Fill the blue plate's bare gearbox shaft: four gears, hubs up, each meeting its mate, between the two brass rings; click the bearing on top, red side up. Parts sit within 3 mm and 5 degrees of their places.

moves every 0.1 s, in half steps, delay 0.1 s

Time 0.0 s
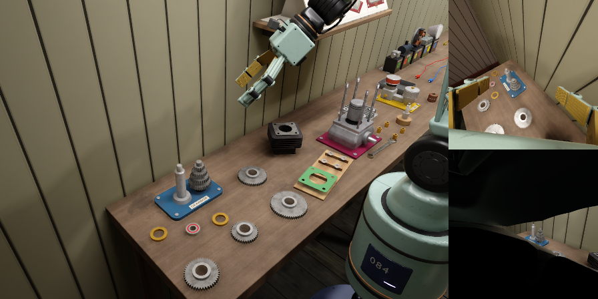C534 R512609486432573489500514599176e622459437

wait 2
R498500499
R497500497 B498500500
R497500497 B497500500
R497500497 B497500500
R495500495 B496500500
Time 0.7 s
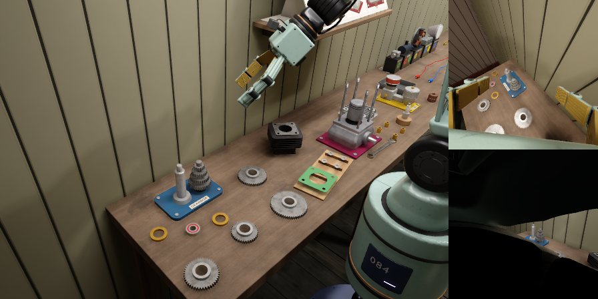C534 R512609485432573489500514599176e623459437

R492500494 B495500500
R492500494 B494500500
R490500492 B494500500
R489500490 B494500500
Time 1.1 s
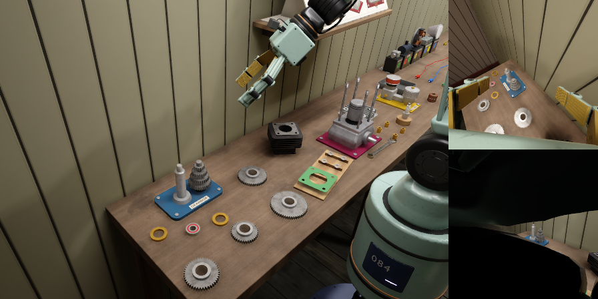C534 R512609486432573490500514599176e624459438

R489498488 B493500500
R487498489 B492500500
R487500489 B491500500
R486500487 B490500500
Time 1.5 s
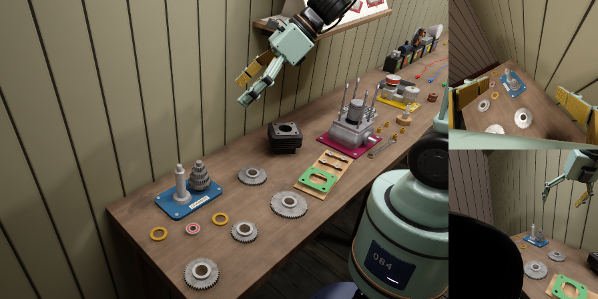C534 R512609485432573490500514599176e626459440

R486500485 B489500500
R484500485 B489500500
R483500484 B488500500
R481500482 B488501500
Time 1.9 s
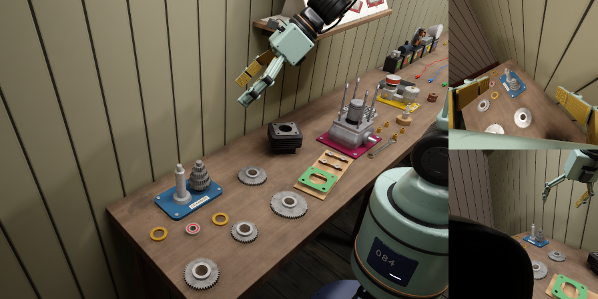C534 R512609485432573490500514599176e628459443

R482500484 B487501500
R481498480 B487500500
R479500483 B486499500
R481500480 B485500500
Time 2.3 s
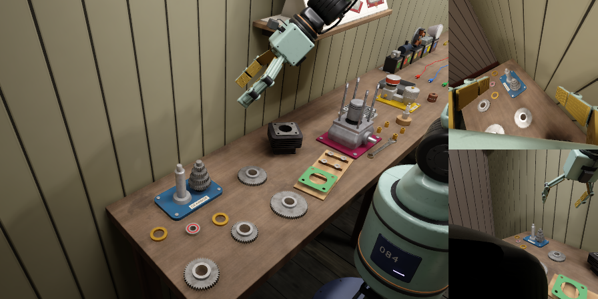C534 R511609485432573490500514599176e631459446

R479500481 B485501500
R478500479 B485500500
R476500477 B484500500
R476500479 B483500500
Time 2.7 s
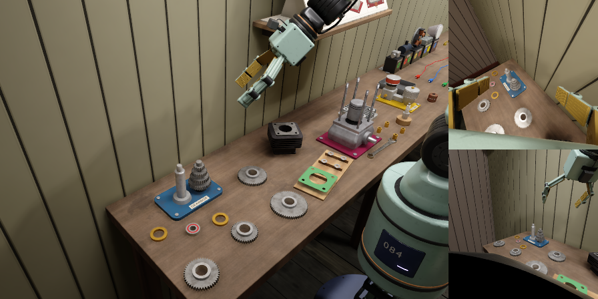C534 R512609485432573490500514599176e634459449

R478496477 B483500500
R474498478 B483500500
R475500475 B483500500
R476498477 B483500500
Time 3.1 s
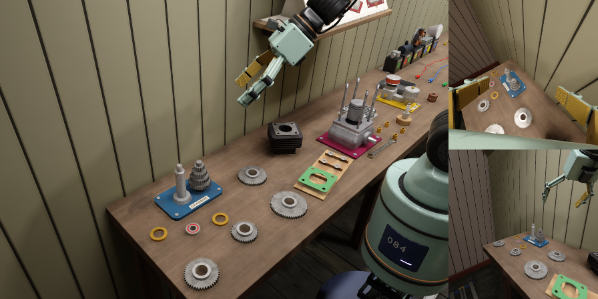C534 R512609485433573490500514599176e637459454

R474498478 B483501500
R473498476 B482501500
R475500475 B482500500
R473500476 B482500500
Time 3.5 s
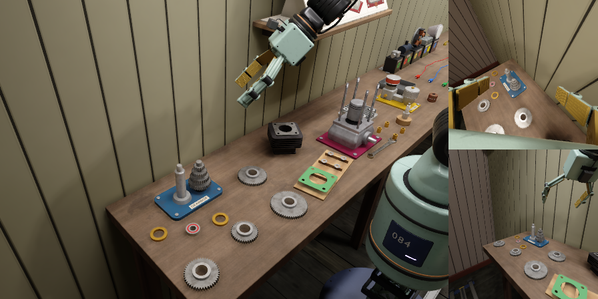C534 R512609485433573490500513599176e640460458

R473500474 B482500500
R473500476 B481500500
R471500476 B481500500
R473498474 B481500500
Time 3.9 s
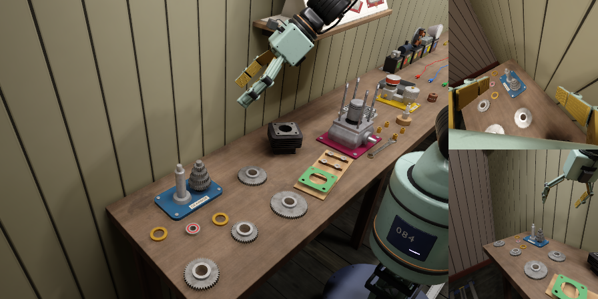C534 R511609485433573490500514599176e643460464

R473498474 B482500500
R473498476 B482500500
R475498475 B482500500
R473500476 B482501500
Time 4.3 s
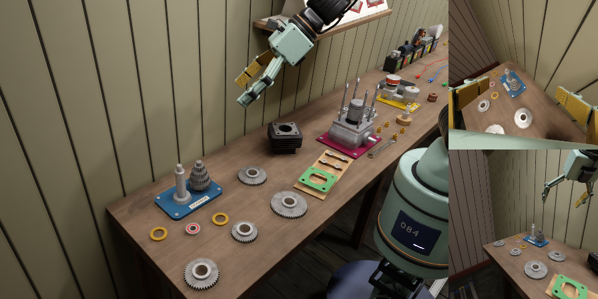C534 R511609485433573490500514599176e645461469

R473500476 B482501500
R473500476 B482500500
R474500478 B482499500
R475498475 B483500500
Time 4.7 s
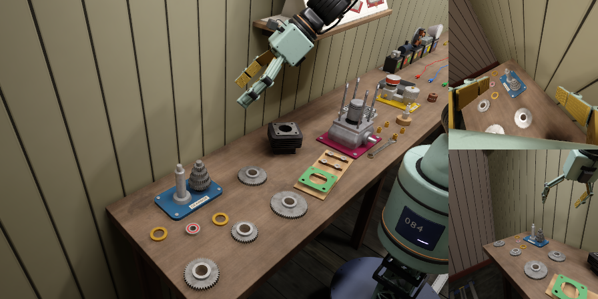C534 R511609485433573490500514599176e646461472

R476498477 B483501500
R478498477 B484500500
R476498479 B484500500
R476500479 B484500499
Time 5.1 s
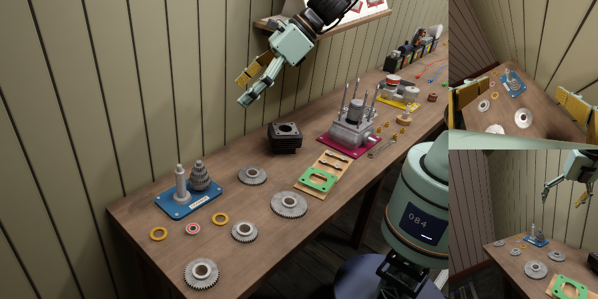C534 R511609485433573490500514599176e648462476

R478498477 B484500500
R477498483 B485500500
R480498478 B486500500
R479500483 B486500500
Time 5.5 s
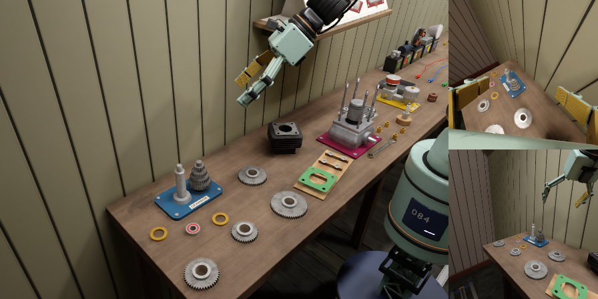C534 R511609485432573490500514599176e649463479

R479500483 B486500500
R481498482 B487500500
R482498484 B488501500
R483498484 B488501500
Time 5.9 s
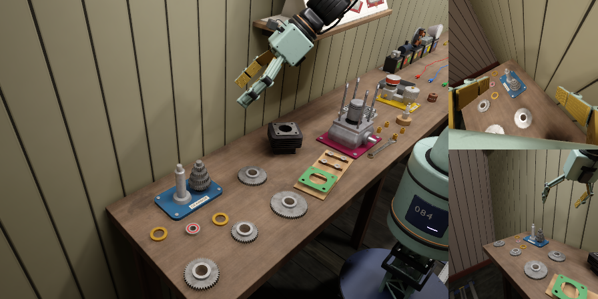C534 R511609485432573490500514599176e651463482

R485498483 B489500500
R484500487 B489499500
R484500487 B490500500
R485498489 B491501500
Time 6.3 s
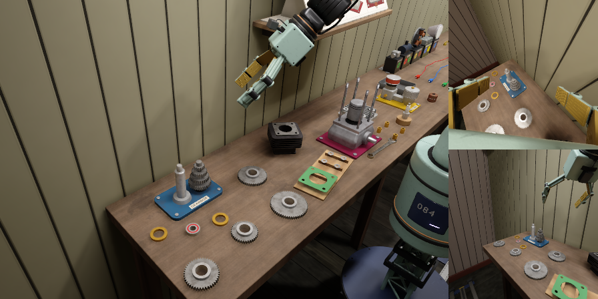C534 R512609485432573490500514599176e652464484

R488498486 B492500500
R489500488 B492499500
R488500493 B493500500
R492498492 B494501500
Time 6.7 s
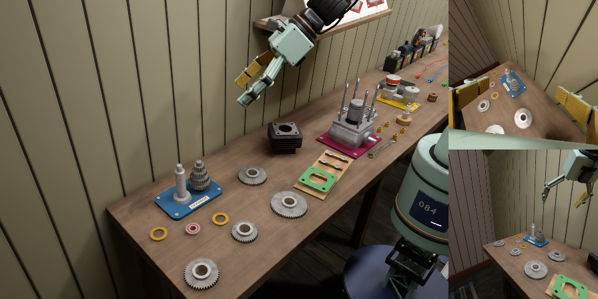C534 R511609485432573490500514599176e652464486

R492498494 B494500500
R492500494 B495500500
R493498496 B496500500
R496498493 B497500500
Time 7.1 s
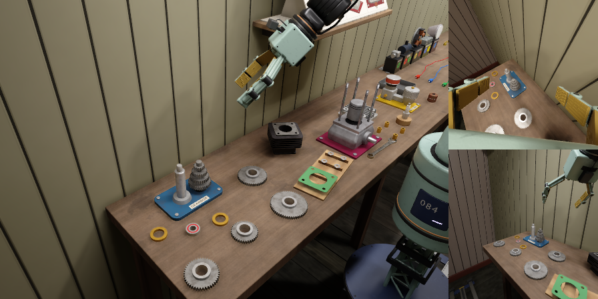C534 R512609486432573490500514599176e653465487

R496500499 B497500500
hold
R498500499
hold
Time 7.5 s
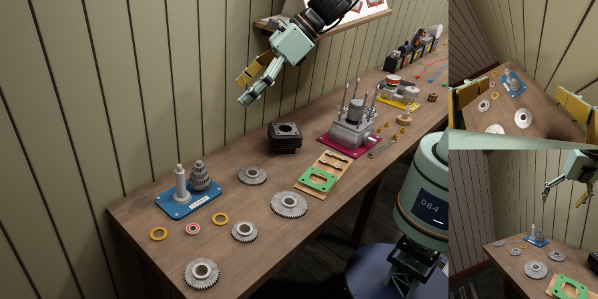C534 R512609485432573490500514599176e653465488

hold
hold
R494510483502494500460
R484522463502488501460
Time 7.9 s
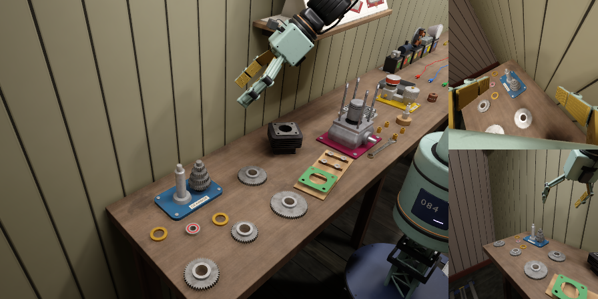C534 R511609485432573490500514599176e653465488

R474536438504478501460
R471542425507468502460
R470544421507462502460
R469544425507462502460
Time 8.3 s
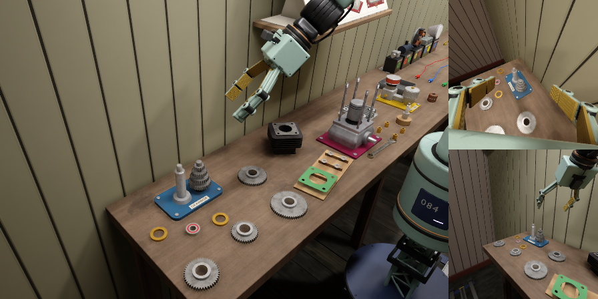C534 R507615474434573483485510598146e644468486

R468540430507462502460
R468540430505462503460
R461544429505460503460
R455550427504462501460
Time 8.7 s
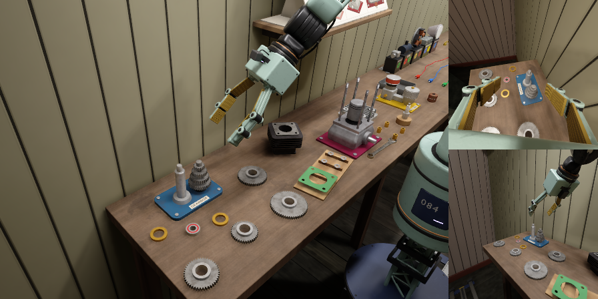C534 R500624459439574470460504591120e630474484

R446554425504470501460
R439556423502478501471
R433558424
R427558432499496502500
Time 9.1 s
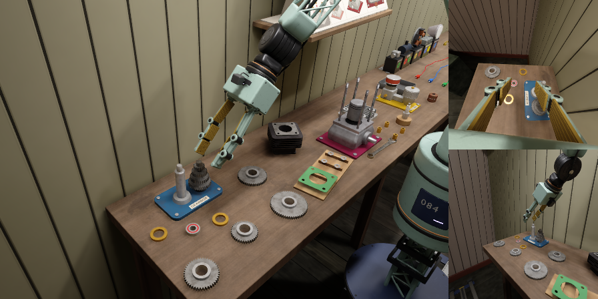C534 R488637441448575460440500580063e609486478

R422558435
R419556440
R413558443
R415556449
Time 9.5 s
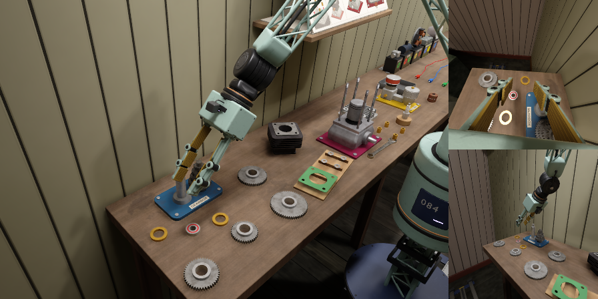C534 R472649428449576460439500579063e592500471

R426550459
R443542469
R465530482
R481520490
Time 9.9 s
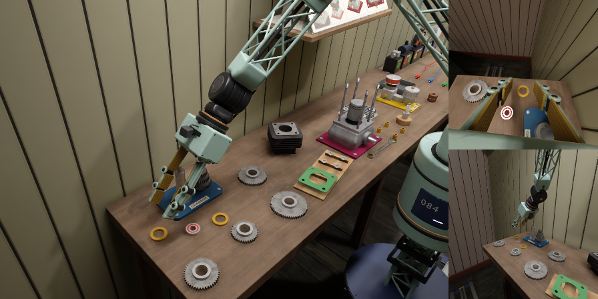C534 R458660420448575459439500579063e582511466

R491508498
R496506499
hold
hold
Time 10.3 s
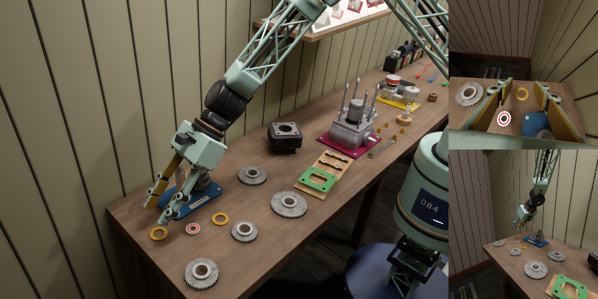C534 R457662419447575459439500579063e580512466

hold
hold
hold
R498520500
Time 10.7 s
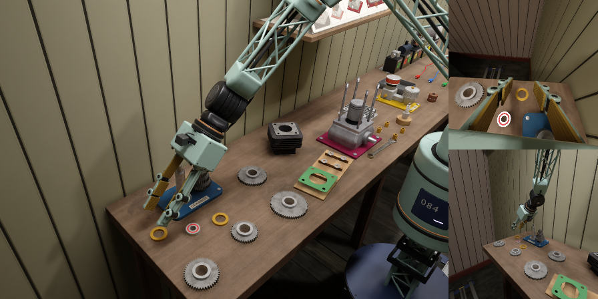C534 R457662419447574459439500579063e580512466

R496542501
R494562501
R496562501
R498554500
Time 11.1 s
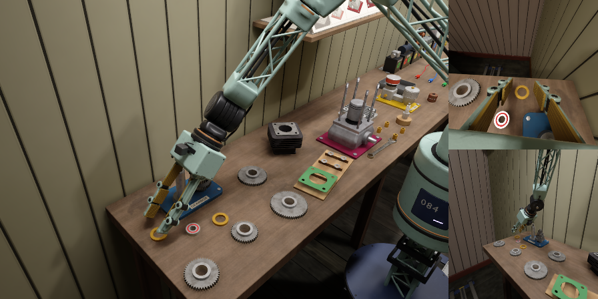C534 R456671419447575459439500579063e577517465

R498538500
R502522500
R500512500
hold
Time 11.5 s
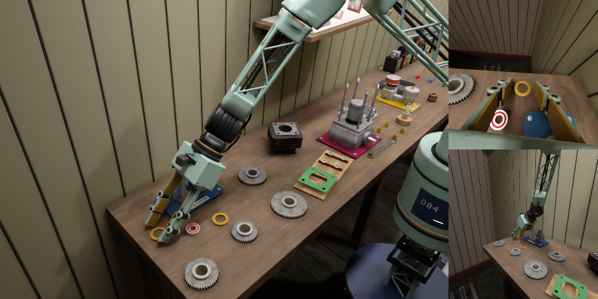C534 R456679420447574459439500579063e572522465

hold
hold
R500500498
R500500498500500500460
R500500498500500500460
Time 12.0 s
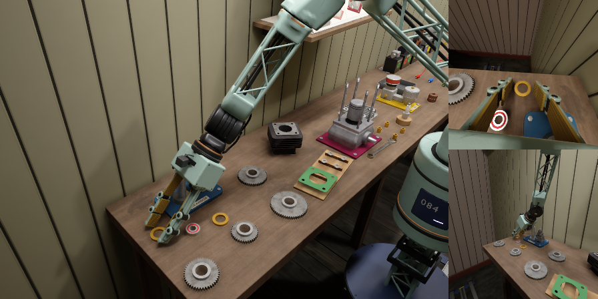C534 R456679419447574459439500579063e572523465

R500500500500500500460
R500500500500500500460
R500500500500500500490
R500500500500500500490
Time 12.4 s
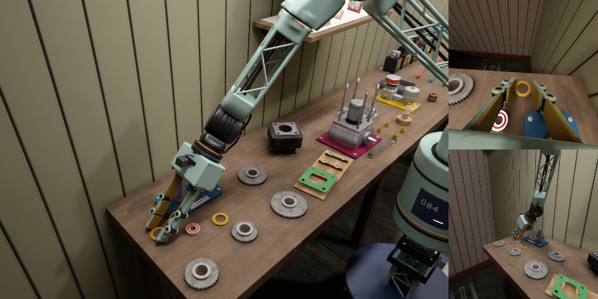C534 R456679419447574459439500579047e572523465

R500498500500500500490
R500482500
R500462500
R504430501500498500500
R509408504500496500500
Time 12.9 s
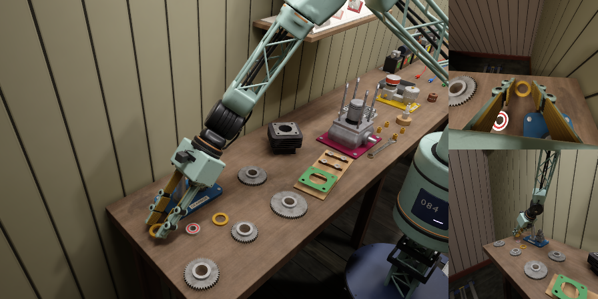C534 R456674419447574459439500579047e574520465

R525400510500496498500
R539404517500494498500
R551416530500494498500
R555426546500494498500
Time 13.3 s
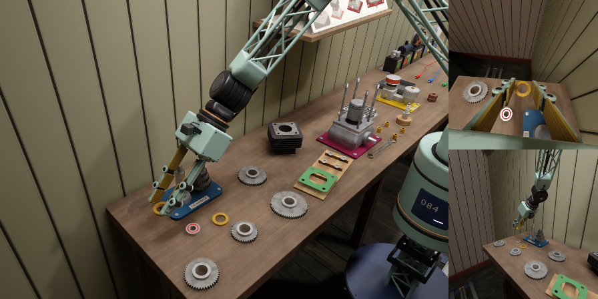C534 R461654422448574458437500577047e585507468

R548438568500494498500
R536450584500494498500
R516466597500494498500
R504478598500494498500
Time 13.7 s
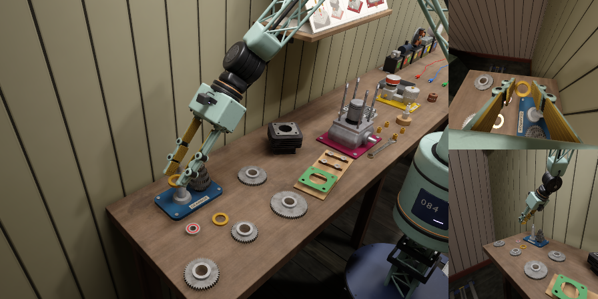C534 R470640439449574456434500575047e597495480

R495492588
R493500570
R490508542502500500500
R491510521
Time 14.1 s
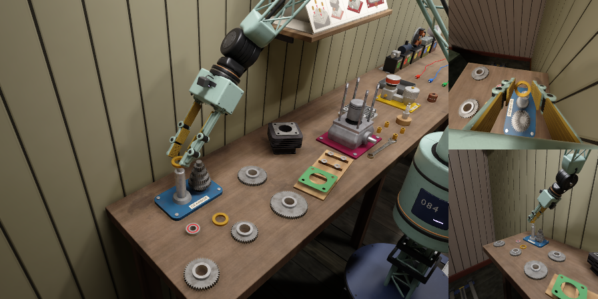C534 R470639453451574454432501574047e597495487

R495510505
R498506500
R500504500
hold
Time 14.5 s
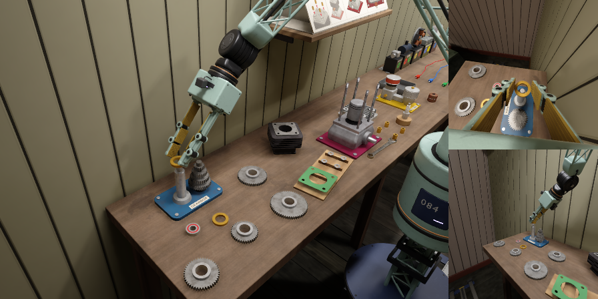C534 R468641454451574455433500574047e595496489

R500502500
hold
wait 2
R500516502
R500532502
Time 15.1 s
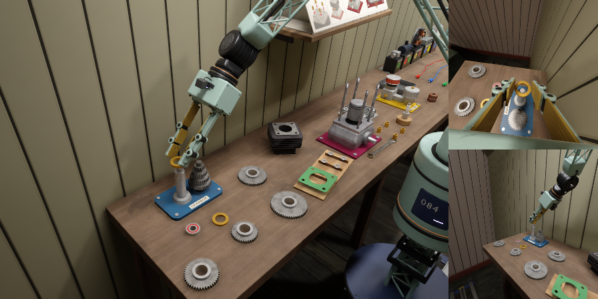C534 R468641454451574455433500574047e595496489

R500540502
R502538501
R500544500
R500560500
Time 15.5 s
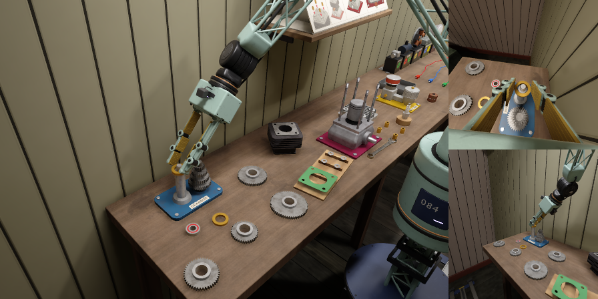C534 R469649454451574455432500574047e591500489

R500578500
R500584500
R500578500
R500562500
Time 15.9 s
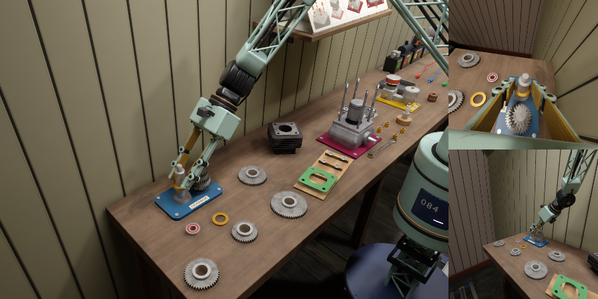C534 R469665454451574455432500574047e583508489

R502536501
R500522500
R500510500
hold
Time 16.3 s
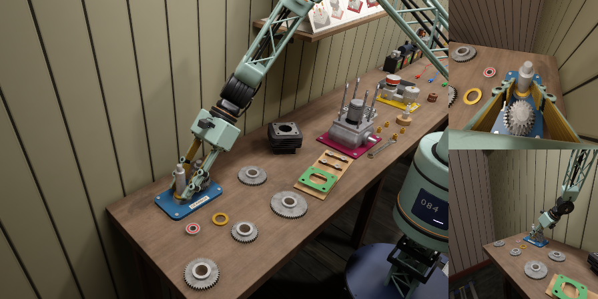C534 R469673454451574455433500574047e578513490

hold
hold
R500500500500500500511
R500498500
R500494500
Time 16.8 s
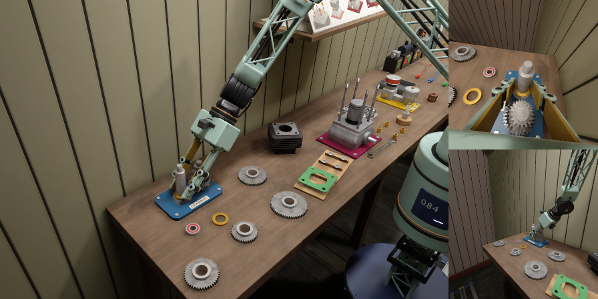C534 R469673454451574455433500574053e578513490

R500490500
R500476500
R500460500
R500428500
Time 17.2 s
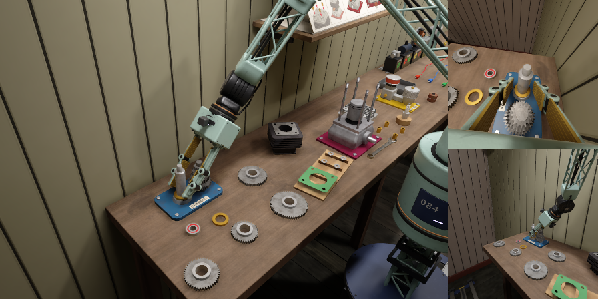C534 R469668454451574455433500574059e581510490

R500404500
R502392500
R503398497
R514420488
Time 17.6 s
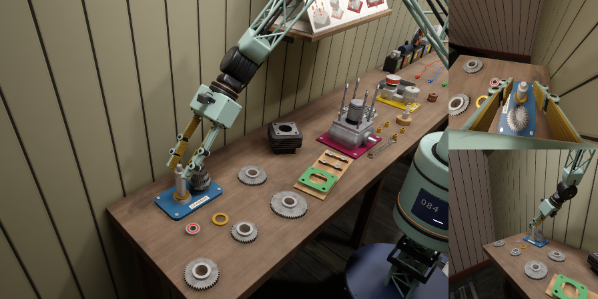C534 R469650454450574455433500574059e589502489

R530444478
R554478460
R575502446
R584524442
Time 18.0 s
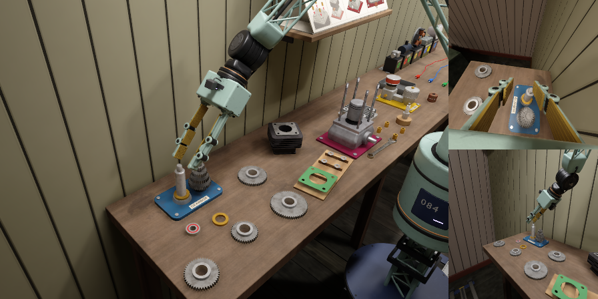C534 R477641448450574455433500574059e599493486

R585538443501500498503
R581554444
R578560443
R576562448
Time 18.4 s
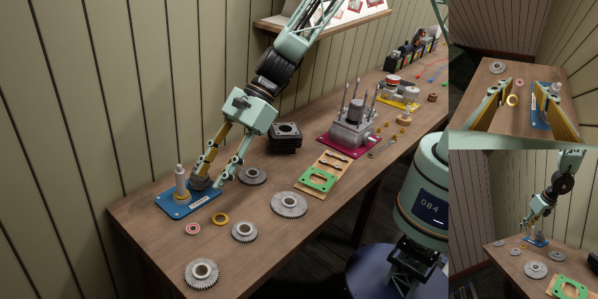C534 R494649437450575456433499575062e605489479

R576562448
R576564448501498496500
R570568451
R556570461
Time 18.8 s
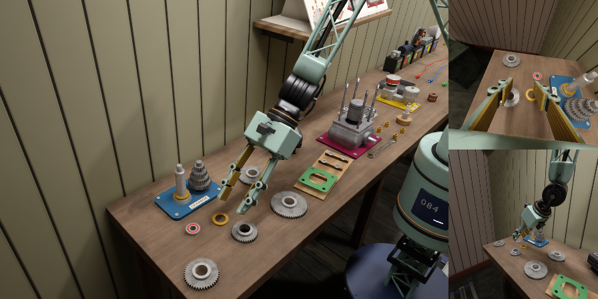C534 R510662426450575457433499575062e603491471

R539568474
R519556487
R505538495
R502520500
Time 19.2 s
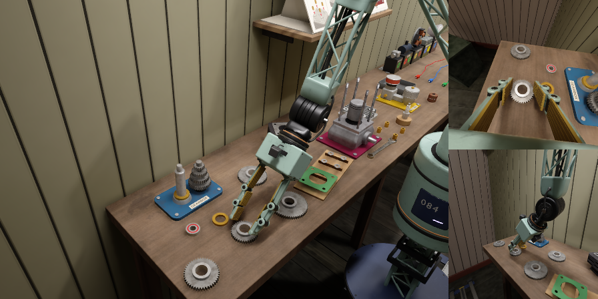C534 R516675421451575456433500574062e594499465

R500510500
R500504500
hold
hold
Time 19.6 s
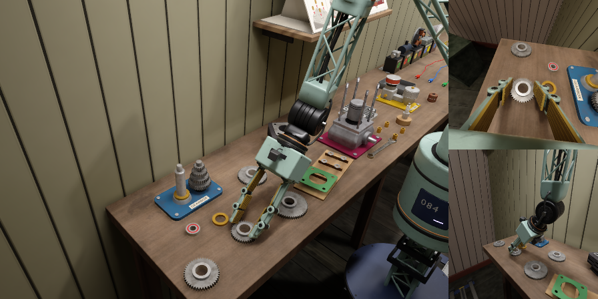C534 R516676421451576456433500574062e593500465

hold
R500500500500498500460
R500500500500498500460
R500500500500500500460
R500500500500502500460
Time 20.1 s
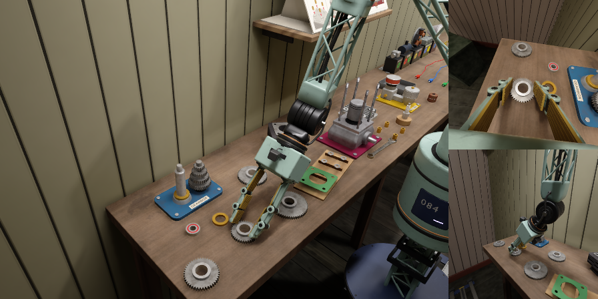C534 R516676421452576456432500574059e593500465

R500500500500500500460
R500500500500500500490
R500490500500500500490
R500474500500500500490
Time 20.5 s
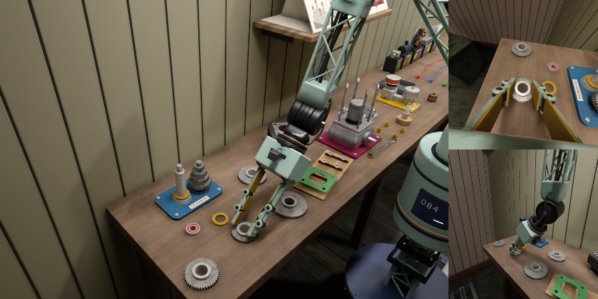C534 R516676421452576456433500574046e593500465

R497444503
R493416506
R483400515
R469398522
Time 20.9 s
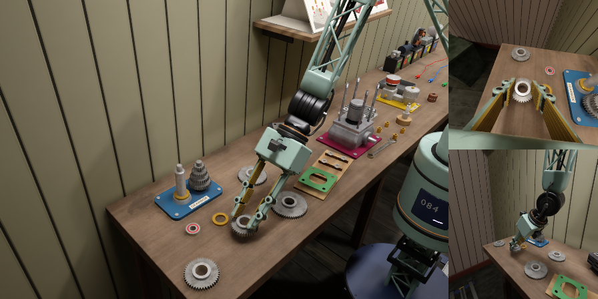C534 R516666422452576456433500574046e601493467

R451412535
R435426545
R424442552
R420460557
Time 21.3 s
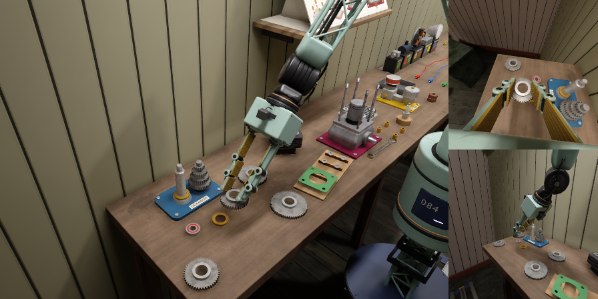C534 R505647430453577456432501574046e611485475

R414468561
R412474561
R414474561
R414474561
